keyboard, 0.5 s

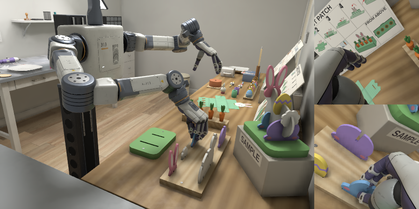R 155 416 775, 0 100 -1, 88 0 -47, 5, tips 15 36 125, 24 56 126, 6 56 126, -10 40 66, -21 39 60. L 247 242 1130, 0 100 0, -88 0 47, 96, tips 15 12 123, 21 -106 124, 4 -106 125, -13 -107 122, -28 -104 102. Camera 471, 1 36 93, 100 -3 0

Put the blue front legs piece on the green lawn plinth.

R> f1 x5 thumb 2 16 -6 index -2 -7 -3 middle 0 -6 -4 ring 0 0 -2 little 1 0 -3
